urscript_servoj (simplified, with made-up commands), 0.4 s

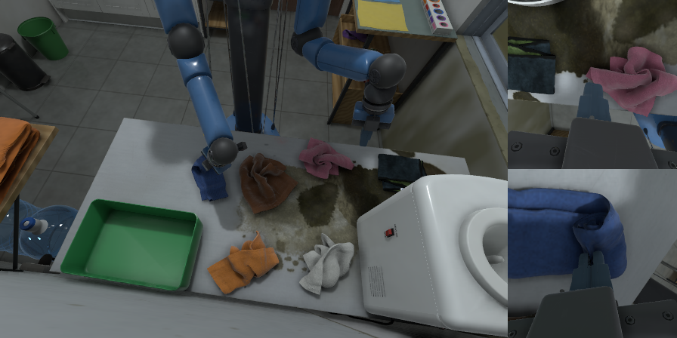R joints -30 26 48 -9 -98 71, 440 -48 792, -28 -34 -90, -59 -68 44, 4. L joints 35 -4 121 -2 -102 -46, 375 432 953, 18 17 -97, -15 -97 -20, 0. Torso joints 763. Base. Camera 823 145 1540, -45 -5 -89, -14 99 2
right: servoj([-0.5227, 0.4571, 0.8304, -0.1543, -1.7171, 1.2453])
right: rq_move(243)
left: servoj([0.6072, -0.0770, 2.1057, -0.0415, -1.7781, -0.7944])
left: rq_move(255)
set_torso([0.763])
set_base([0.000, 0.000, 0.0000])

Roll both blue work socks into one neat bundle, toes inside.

right: servoj([-0.5161, 0.4473, 0.8500, -0.1311, -1.7008, 1.2589])
right: rq_move(255)
set_base([0.000, 0.000, 0.0001])
